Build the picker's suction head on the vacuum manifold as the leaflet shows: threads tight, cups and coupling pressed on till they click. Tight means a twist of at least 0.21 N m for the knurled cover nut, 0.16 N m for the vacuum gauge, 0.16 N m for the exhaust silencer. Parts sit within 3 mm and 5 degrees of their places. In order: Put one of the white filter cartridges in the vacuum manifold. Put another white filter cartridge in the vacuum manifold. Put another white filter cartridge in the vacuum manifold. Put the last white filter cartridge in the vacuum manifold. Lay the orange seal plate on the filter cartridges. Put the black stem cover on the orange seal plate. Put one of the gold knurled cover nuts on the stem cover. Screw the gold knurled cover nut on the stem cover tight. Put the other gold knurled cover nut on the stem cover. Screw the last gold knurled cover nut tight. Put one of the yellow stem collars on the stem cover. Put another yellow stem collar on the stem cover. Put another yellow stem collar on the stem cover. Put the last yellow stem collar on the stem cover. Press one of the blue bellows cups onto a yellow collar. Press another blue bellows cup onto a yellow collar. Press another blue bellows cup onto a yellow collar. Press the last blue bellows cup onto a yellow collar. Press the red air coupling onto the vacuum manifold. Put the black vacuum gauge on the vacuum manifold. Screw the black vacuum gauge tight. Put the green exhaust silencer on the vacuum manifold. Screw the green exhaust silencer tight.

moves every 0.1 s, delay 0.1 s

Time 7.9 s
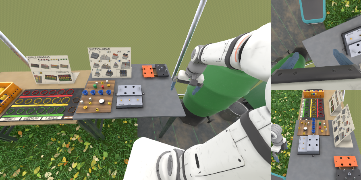C551 R569615338500600501404500529110e547517256

hold
B500500505
B500500517
B500500535
R499500500 B500500555
B500500572
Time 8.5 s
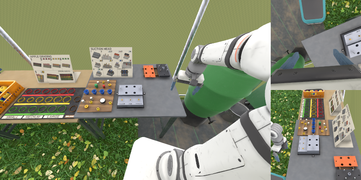C551 R569615338500600501404500529110e547517256

R499500500 B501501587
R499500500 B501501596
B501502600
B501502597
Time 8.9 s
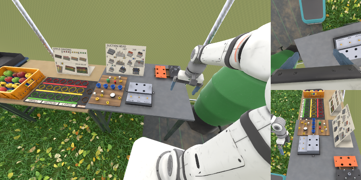C551 R568615338500600501404500529110e547517256

B502504587
B502504572
B499502551
R502499497
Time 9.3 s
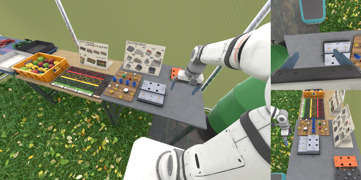C551 R568615338500600500404500529110e548517255

R501499499
hold
R502500499
hold
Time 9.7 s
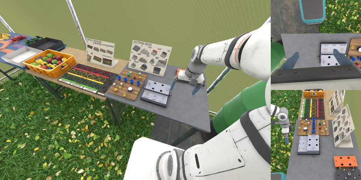C551 R568615338500600501404500529110e547517256

hold
hold
hold
B501500500
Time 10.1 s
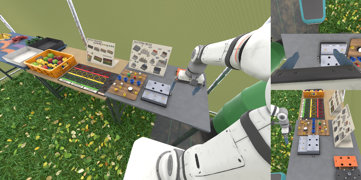C551 R569615338500600501404500529110e547517256

B507500501
B517500502
B528500503
B537499501
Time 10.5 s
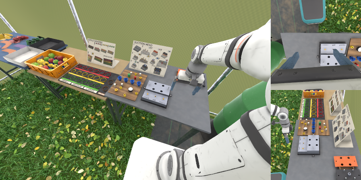C551 R569614338500600501404500529110e547517257

B543499501
B546499503
B547499505
B545499506
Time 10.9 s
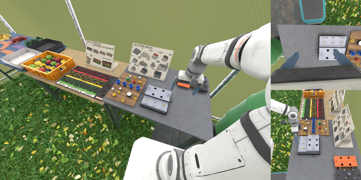C551 R569615338500600501404500529110e547517256

B541499506
B534499506
B525500505
B514500504
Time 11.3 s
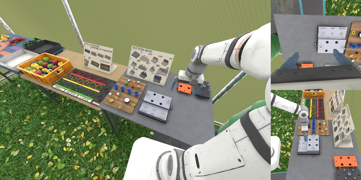C551 R569615337500600501404500529110e547517255

hold
hold
hold
hold
